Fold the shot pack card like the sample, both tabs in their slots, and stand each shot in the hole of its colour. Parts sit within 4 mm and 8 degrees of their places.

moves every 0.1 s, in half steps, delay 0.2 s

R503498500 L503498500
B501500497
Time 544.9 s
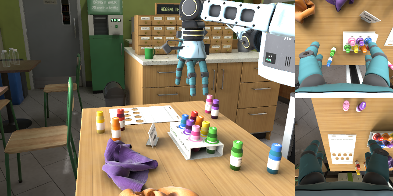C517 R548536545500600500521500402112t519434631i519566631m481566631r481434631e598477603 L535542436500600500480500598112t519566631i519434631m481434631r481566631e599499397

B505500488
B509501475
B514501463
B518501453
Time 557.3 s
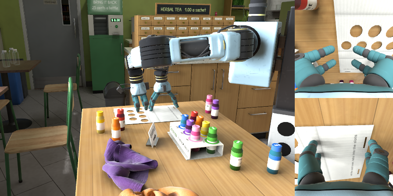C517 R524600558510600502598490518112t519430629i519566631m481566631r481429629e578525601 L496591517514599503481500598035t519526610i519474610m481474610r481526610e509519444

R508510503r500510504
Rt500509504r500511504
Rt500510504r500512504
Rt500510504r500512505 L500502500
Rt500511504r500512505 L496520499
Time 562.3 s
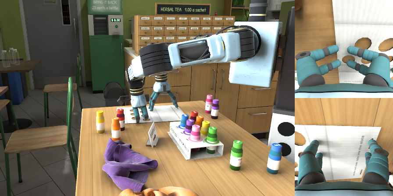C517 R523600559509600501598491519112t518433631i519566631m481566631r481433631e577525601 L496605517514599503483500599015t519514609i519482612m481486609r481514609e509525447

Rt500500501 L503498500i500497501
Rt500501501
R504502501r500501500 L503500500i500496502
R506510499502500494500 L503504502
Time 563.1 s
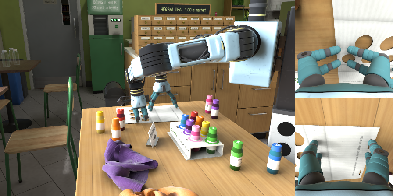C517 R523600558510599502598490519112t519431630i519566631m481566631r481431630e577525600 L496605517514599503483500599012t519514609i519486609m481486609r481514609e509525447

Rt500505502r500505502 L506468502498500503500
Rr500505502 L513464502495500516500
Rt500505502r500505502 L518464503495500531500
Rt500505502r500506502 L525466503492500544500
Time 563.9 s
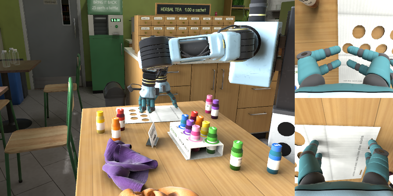C517 R522600558509600502598491519112t519433630i519566631m481566631r481432630e577525601 L500595518485599497483500599012t519514609i519486609m481486609r481514609e508519445

Rt499506503 L537484507493500547500
Rr500507503 L532490507493500540500
Rt500507503 L524496505495500531500
L515498503
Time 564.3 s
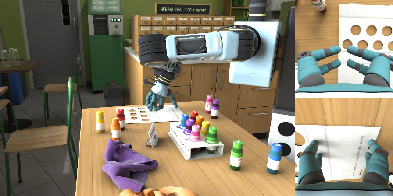C517 R522600558509600502598491519112t519433631i519566631m481566631r481432631e577525601 L506591519456589493483500599012t519514609i519486609m481486609r481514609e507518453

Rr500508503
hold
hold
hold
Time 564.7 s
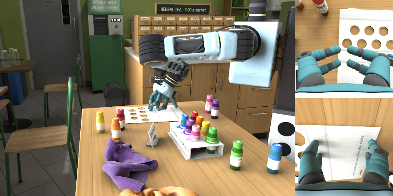C517 R522600558509600502598491519112t519433631i519566631m481566631r481433631e577525601 L508591519447584491483500599012t519514609i519486609m481486609r481514609e507519460

Rt499507502 L500500500
Rr500508503 L498502499
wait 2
Rr500509503
Rt500507502 L500500500
hold
Lt500503500i500497500m500498500r500502500
L494502501500500490500t500512501i500488501m500488501r500512501
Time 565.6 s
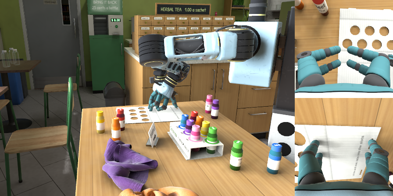C517 R522600558509600502598491519112t519434631i519566631m481566631r481433631e577525601 L508591519447584491483500599012t519514609i519486609m481486609r481514609e507519459

L484502498503500475500
Rt500507503 L471504496506502455500t500508501m500491501r500509501
Rr500509503 L460506493511502438500
L449514492513502428500
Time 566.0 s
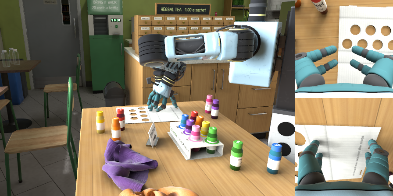C517 R522600558509600501598491519112t519434631i519566631m481566631r481433631e577525601 L506592519459591492484501599033t519525610i519476610m481475610r481525610e507518454

L443526493514502423500
Rr500509503 L445540494513502435500
L454552496510502456500
Rt499506503r500509503 L471552496506500475500
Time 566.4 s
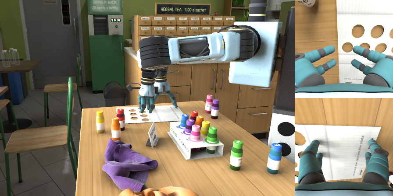C517 R522600558509600502598491519112t519434631i519566631m481566631r481434631e577525601 L498595518498600498485502599035t519526610i519474610m481474610r481526610e508519446

L487542498
L497532498
L500526500
Rt499506502 L502518501
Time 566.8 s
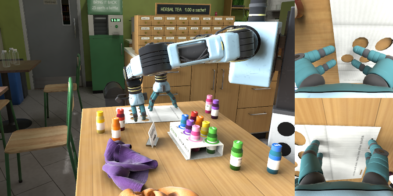C517 R522600558508600502598491519112t519434632i519566631m481566631r481434631e577525601 L493604517514599502485500599035t519526610i519474610m481474610r481526610e508524448

L502510501
hold
L501506498i500499501
Rt500507502
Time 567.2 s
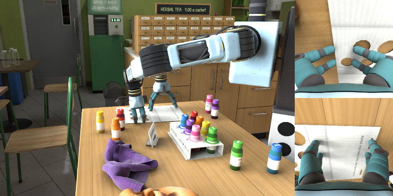C517 R522600558509600502598491519112t518434632i519566631m481566631r481434631e577525600 L493606518513599502485500599034t519525609i519475609m481474610r481526610e509526448

Rt500507501 Lt500498500i500502500m500502499r500499499
Lt500489500i500511500m500511499r500489499
hold
Lt500498499i500504498m500504498r500496498
Rt499505502 Lt500497496i500507496m500501497r500499497
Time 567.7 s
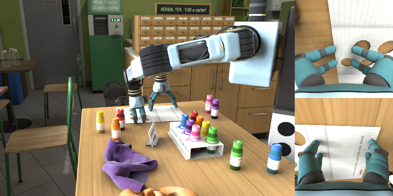C517 R522600558509600502598491519112t519435631i519566631m481566631r481434631e577525601 L493606518513599502485500599027t519521610i519478609m481479609r481521610e509526448

Lt500493496i500511495m500504497r500496497
L503504500
Lt500492497i500511496m500505498r500495498
Rt500505503
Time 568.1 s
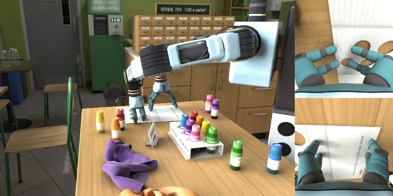C517 R522600558509600501598491519112t518435631i519566631m481566631r481434631e577525601 L493606517513599502485500599027t519521609i519478609m481484607r481516607e509526448

L501504498t500491496i500513494m500503499r500497499
R507514500 L501502498
L503496500t500490495i500514493m500502499r500498499e498490503
Rt499505502 L503490500e500492497
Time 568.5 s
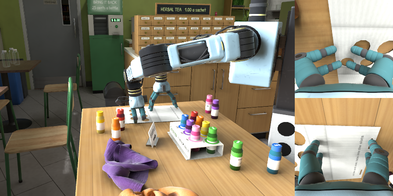C517 R522600558509600502598491519112t519434632i519566631m481566631r481434631e577525601 L493606518513599502485500599027t519521610i519478609m481488605r481512605e509526448

L506480499t500489494i500515491m500502498r500498498e499486494
L507470500
Rt500504501 L512464501498502509500t500489493i500517490m500503498r500498498
L518460503498502523500
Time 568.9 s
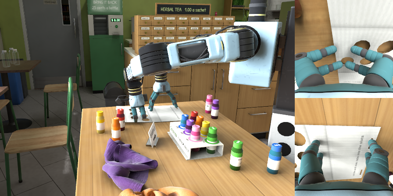C517 R522600558508600502598491519112t518435632i519566631m481566631r481435631e577525601 L494604517513599502485500599027t519521610i519478610m481490604r481510604e508524448

Rt500503501 L522460504494502538500
Rr500507503 L528462506494500548500
Rt500502501 L532466507492500551500
Rr500506503 L536470509492500554500i500517489m500500501r500499501
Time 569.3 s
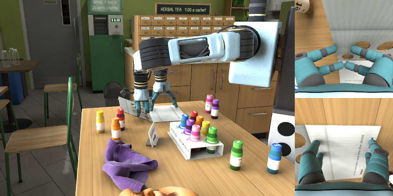C517 R522600558509600502598491519112t518435632i519566631m481566631r481435632e577525601 L497597517494600499485501599026t519521610i519478610m481492602r481509603e508519446

Rr500506502 L537476510492502554500
Rt500502500 L539482511494502552500
Rr500505501 L537488510495502544500
L533492509497502535500
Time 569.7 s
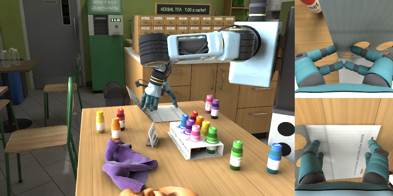C517 R522600558509600501598491519112t519435632i519566631m481566631r481436632e577525601 L501593518465594494485501599026t519521610i519478610m481492603r481508603e507517449

L522496507496502522500
Rt500501501r500504502
hold
Rr500503502
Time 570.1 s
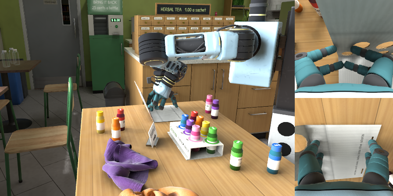C517 R522600558509600501598491519112t519435631i519566631m481566631r481436631e577525601 L506591519447584492485500599026t519521610i519478610m481492603r481508604e507518458

hold
Rt500501500r500503501 Lt500490494i500516490
L497504500502498487500t500495498i500508496
Rr500502501 L488508499505494469500t500501500i500499500
L476514495508494452500t500503500i500497500m500497500r500503500
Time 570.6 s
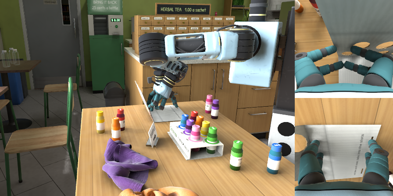C517 R523600558509600501598491519112t519434631i519566631m481566631r481435632e577525601 L506591519447584492485500599026t519521610i519478610m481492603r481508604e507518458

L466520492511496441500t500505500i500495500m500495500r500505500
L460522493511500441500t500507503i500493503m500484506r500516506
L462524494512500447500t500505502i500496502m500484507r500516507
L472518497510500460500i500498501m500487506r500513506
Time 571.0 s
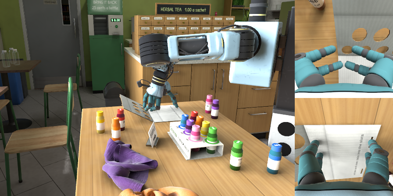C517 R523600558509600501598491519112t519434631i519566631m481566631r481434631e577526601 L502594518474596494482501598033t519524610i519475610m481489604r481511604e507518450

Rr500502501 L485512497507500478500m500492504
L494506498503500490500r500504502
Rt499501501 L500502500502500494500
L502500501501500496500
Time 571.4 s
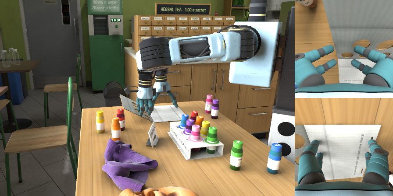C517 R523600558509600501598491519112t519434631i519566631m481566631r481435632e577525601 L498597517497600499482500598039t519528612i519472612m481474611r481526611e508520445

Rr500502500 L502498501501500496500
L509486502
Rt500502501 L518468503
R503506500 L514454508500484500500
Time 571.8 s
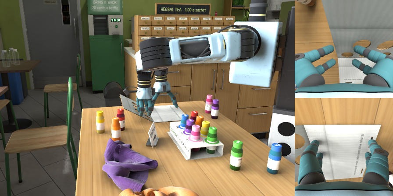C517 R523600558509600501598491519112t518434631i519566631m481566631r481434631e577525601 L499596517500600500482500598039t519528612i519472612m481473612r481527612e508520445

R504496501 L500450510500460500500
R503486502502498491500 L480450513500434500500e496476512
R506476502r500501501 L467454515500416500500
R522468507501488496500 L459458515500406500500
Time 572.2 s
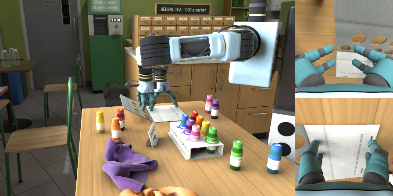C517 R523600558511599502598489519112t518434631i519566631m481566631r481435631e577525600 L500589519500600500468500595039t519528612i519472612m481473612r481527612e508518444

R545466513500474500500t500499500r500499500 L457464515500404500500
R572474523499456502500t500499499 L457474515499402502500
R595488533497442500500r500499500 L455486517499402502500
R608498540497434500500 L455496517499402502500
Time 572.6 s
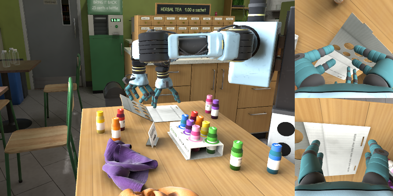C517 R527594560511599504595488529112t518435632i519566631m481566631r481435631e578522603 L492582521500600500421500562039t519528612i519472612m481473612r481527612e508515447

R610502539497432500500 L455502517502406501500
R595508533499442502500 L463502513502418501500
R574520525497456500500 L471502509500436503500
R545520513498472499500 L482502504499460502500
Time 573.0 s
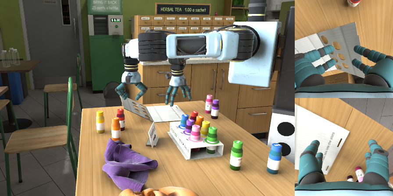C517 R545594566508600506576490564112t518434631i519566631m481566631r481434631e590520616 L483581525500600500400500506039t519528612i519472612m481473612r481527612e507515452

R522512507
R507504500 L497500500500494500500
hold
hold
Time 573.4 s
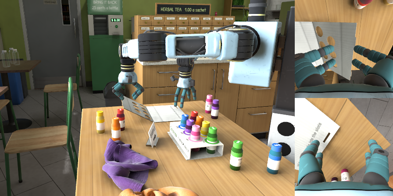C517 R553597569507600507565491576112t518434631i519566631m481566631r481434631e597520621 L480582526500600500402500482039t519528612i519472612m481473612r481527612e507516454

hold
hold
hold
R500502500 L504498498
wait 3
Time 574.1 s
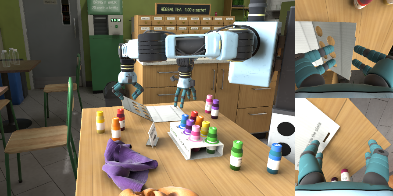C517 R553597569507600507565490575112t518434631i519566631m481566631r481434631e597520621 L480581525500600500402500482039t519528612i519472612m481473612r481527612e507516454

R503504500 L491520498500500503500
R504510501 L481540496
R503518500 L472556494499500504500
R503522500 L473558493499500504500e500518517
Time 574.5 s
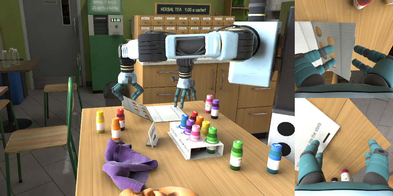C517 R553597569507600507565490575112t518434631i519566631m481566631r481434631e597520620 L479583525499600500402499482039t519528612i519472612m481473612r481527612e507516454

R503522500 L492546497499500504500
R503520500 L514530501498500509500
L526510505496500529500
R503518500 L525500503492500551500
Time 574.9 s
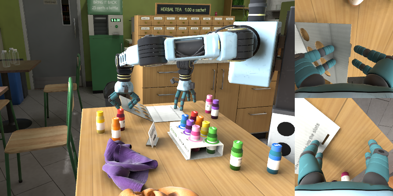C517 R553600569506600506565491576112t518434631i519566631m481566631r481434631e597522620 L476593525497600499402497482039t519528612i519472612m481473612r481527612e507519457

Rr500501500 L520492503486502569500
L522494504484500575500t500499499
R503514500 L524504505487500572500m500498501
L524516505489500562500t500497498m500497502
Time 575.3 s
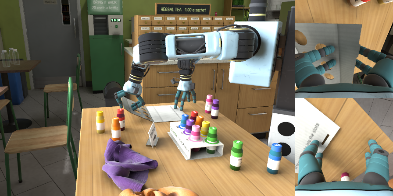C517 R553601569504600504565494576112t518434631i519566631m481566631r481434631e598522621 L479592525461592492410460484039t519529613i519474610m481475610r481529613e507516457

L524528505494502535500t500497497i500497502m500496502r500498498
L521534505500500507500t500497497m500495503
L519536504503500482500i500496502
L520536503506500465500t500498498r500498498
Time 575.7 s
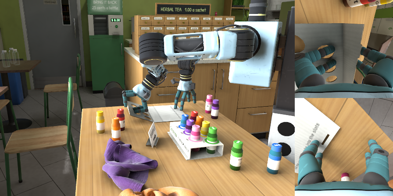C517 R553601569504600504565495576112t518434631i519566631m481566631r481434631e598522621 L481594525439578489423438486038t519528612i519474611m481474611r481529613e507518462

Rt501500501 L523532502508500456500i500499501m500496502r500497498
L526530505510500450500
L528526506509500447500i500501499
L531522505510500450500r500498498
